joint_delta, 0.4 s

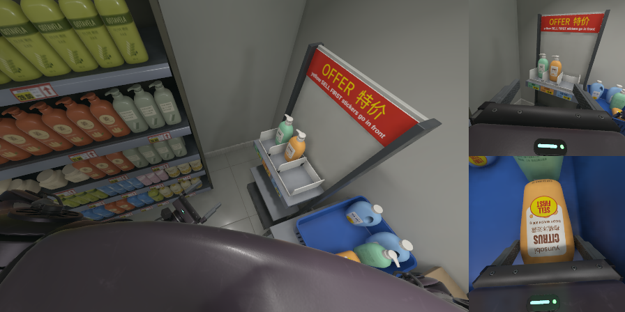R joints 12 38 -115 38 14 -26 -11, 181 -508 39, 30 -39 -87, -87 -49 -8, 110. L joints 16 62 -110 108 72 20 -138, 307 152 434, 81 -59 0, -59 -81 0, 110. Torso joints 923. Base. Camera 122 13 1021, 54 10 -84, 19 -98 0

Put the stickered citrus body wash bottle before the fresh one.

R483461507426492530514500 L500500500500500500500500 B500500500
